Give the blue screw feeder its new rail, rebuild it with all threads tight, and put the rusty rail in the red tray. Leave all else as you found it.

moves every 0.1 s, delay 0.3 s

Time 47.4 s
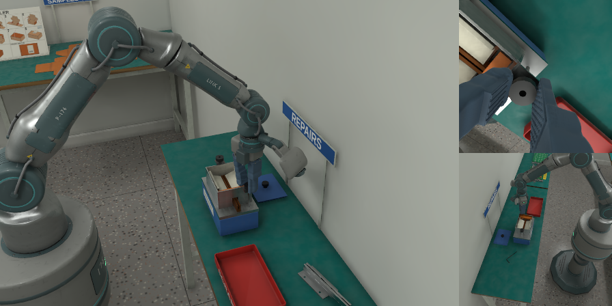C531 R509684505499600499584500445024e435565482

R498498505502445500500
R497498505501445500500
R496498504501446501500
R495498504501446501500
R494498502500445500500
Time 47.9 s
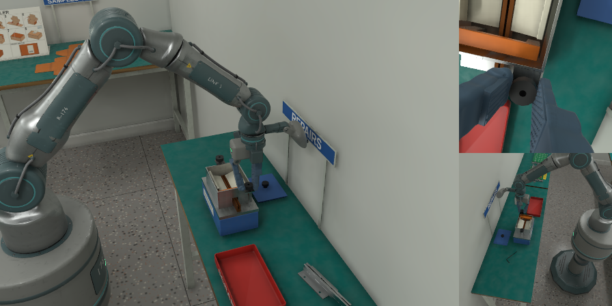C531 R509684508500600499584500554024e435565483

R493498501500445500500
R493498500500445501500
R493498499500445502500
R493498498500445501500
R494498496500445501500
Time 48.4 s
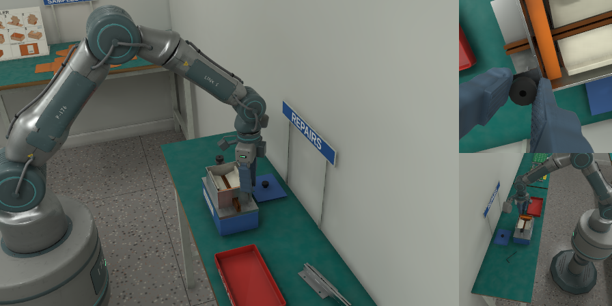C531 R507684510501600500506500600024e433564484

R494498495500445501500
R495498494500445501500
R496498494500445500500
R497498493500446500500
R499498493499446500500
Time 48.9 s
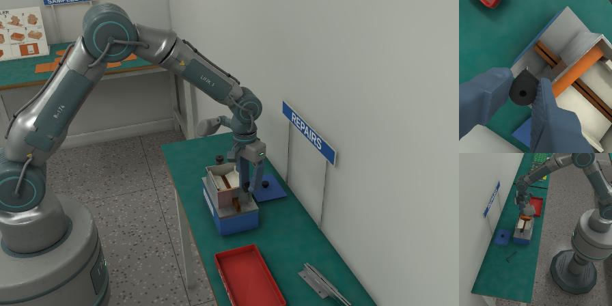C531 R504684509500600500416500554024e432562482

R500498493499445500500
R501498493500445500500
R502498494500445500500
R503498495500445499500
R504498496500449499500
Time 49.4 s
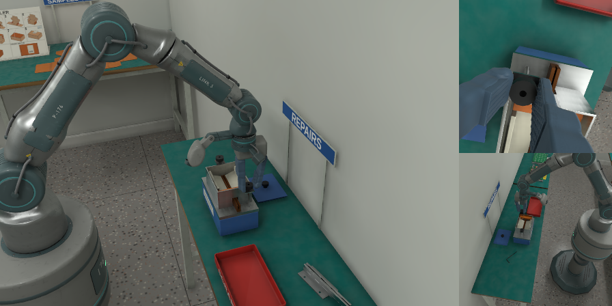C531 R504684505499600501411500455024e432562481

R502498497500468499500
hold
R499499499
hold
R499499499500499500500
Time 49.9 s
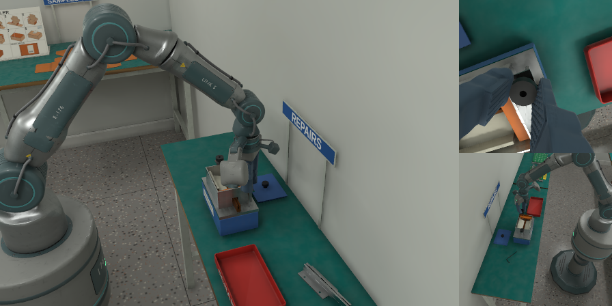C531 R506684504500600500471500404024e432562480

R500498499500492500500
R501497499500486500500
R501497499500483500500
R501496499500483500500
R501495499500484500500
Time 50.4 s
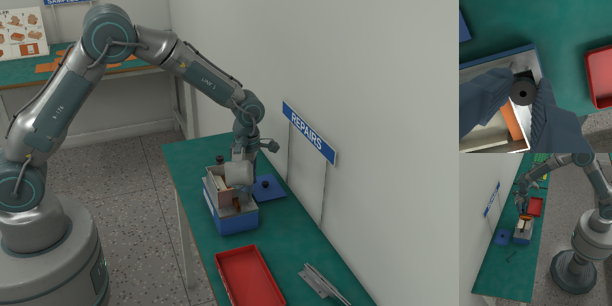C531 R506684504500600500485500401024e433562480

R500495499500487500500
R500496500500492500500
hold
hold
R499499499
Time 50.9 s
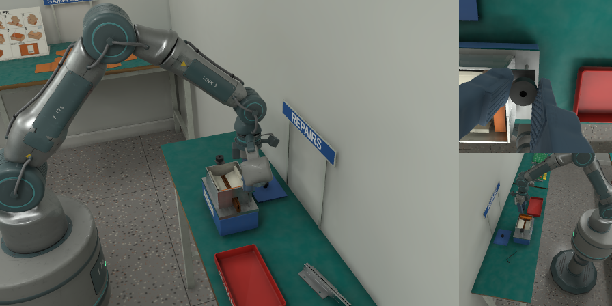C531 R507682504499600500508500400024e433562480

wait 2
R497481497500504499500
R493467494500510499500
R485475487500521500500
R480495482500531501500
R479505479499535501500
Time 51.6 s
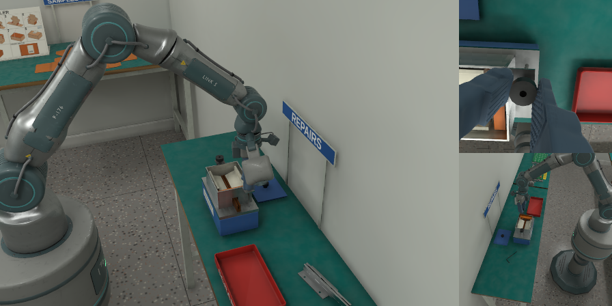C531 R506677503500600500504500400024e428559479

R478507479499536501500
R476508480499536500500
R476511479499536501500
R477517479499536501500
R479524480499534501500
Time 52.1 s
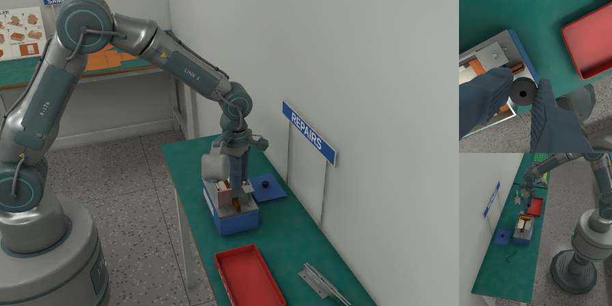C531 R496676493500600499446499416024e421553474

R482535483499528501500
R486545488500521500500
R492551494500512500500
R496552497
R498551499
